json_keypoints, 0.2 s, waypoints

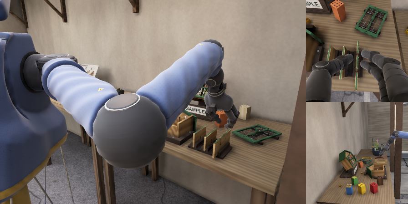R 200 -884 150, 48 -30 -82, -54 -84 0, 19, tips 0 -21 177, 15 20 178, -15 20 178. Base. Camera -648 -688 480, 95 12 -28, 13 -99 -1
{"arm": {"points": [141.7, -847.6, 248.2, 210.1, -867.7, 149.8, 189.3, -900.4, 149.7], "thumb": [0.0, -21.2, 176.5], "index": [15.2, 20.1, 178.3], "middle": [-15.2, 20.1, 178.3]}, "base": [0.0, 0.0, 0.000]}

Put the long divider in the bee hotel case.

{"arm": {"points": [140.3, -849.6, 210.3, 209.0, -870.2, 112.2, 188.3, -902.7, 112.1], "thumb": [0.0, -22.1, 175.7], "index": [15.2, 19.7, 178.4], "middle": [-15.2, 19.7, 178.4]}, "base": [0.0, 0.1, 0.000]}
